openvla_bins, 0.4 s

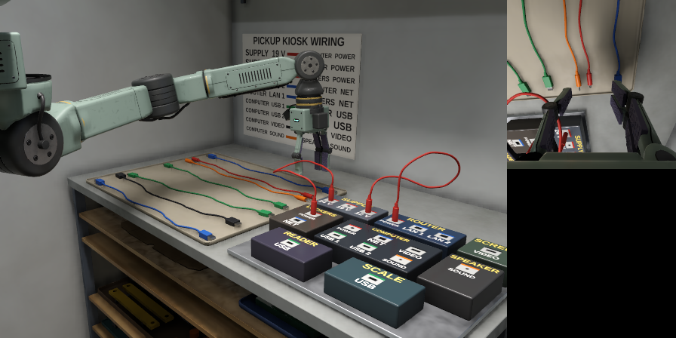R 142 -5 1158, 5 97 23, 80 -18 58, 66. Base. Camera 1207, -1 -96 -28

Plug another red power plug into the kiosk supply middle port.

123 128 129 129 112 125 140 128 128 128
